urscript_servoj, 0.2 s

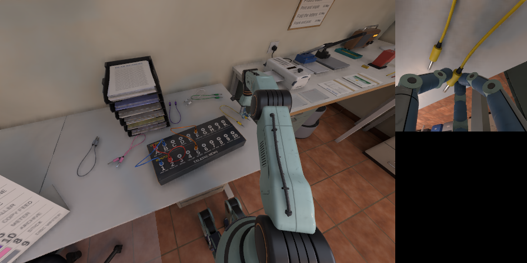R joints 27 57 43 -5 80 46, 530 -327 777, -23 -8 -97, 32 -95 0, 6, tips 0 -22 146, 4 2 146, -7 2 148. Torso joints 150. Base. Camera 54 184 1393, 58 -21 -79, -34 -94 0
servoj([0.4676, 0.9970, 0.7499, -0.0862, 1.3929, 0.8002])
rq_move(244)
set_thumb([0.000, -0.022, 0.146])
set_index([0.004, 0.002, 0.146])
set_middle([-0.007, 0.002, 0.148])
set_torso([0.150])
set_base([0.000, 0.000, 0.0000])

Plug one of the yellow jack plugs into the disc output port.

servoj([0.4687, 0.9813, 0.7588, -0.0862, 1.3997, 0.7985])
rq_move(237)
set_thumb([0.000, -0.011, 0.141])
set_index([-0.012, -0.006, 0.136])
set_middle([0.012, -0.007, 0.135])
